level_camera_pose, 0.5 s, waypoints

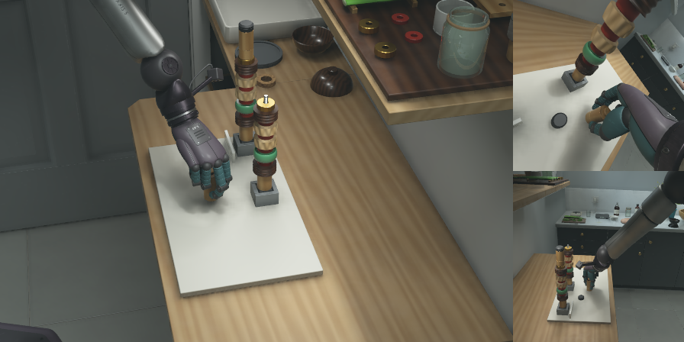R -77 1011 1241, 0 100 0, 66 0 -75, 22, tips 15 26 124, 24 63 125, 6 63 125, -10 41 65, -21 39 59. Base. Camera 1061, 0 62 79, 100 -1 0
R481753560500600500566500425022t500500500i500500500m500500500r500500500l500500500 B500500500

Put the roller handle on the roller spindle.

R483727560500600500577500436006t502518495i499490497m500491496r500500494l501500496
